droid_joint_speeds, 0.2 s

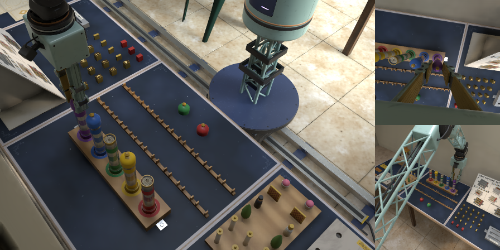R joints -5 56 73 0 51 5, 981 75 181, 0 0 -100, 0 -100 0, 36. Torso joints 224. Base. Camera 1202 711 896, -43 -43 -79, -75 66 5

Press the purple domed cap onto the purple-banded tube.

[0.00, -0.01, 0.01, 0.00, 0.00, 0.00, 0.71, 0.000, 0.000, 0.000, 0.00]
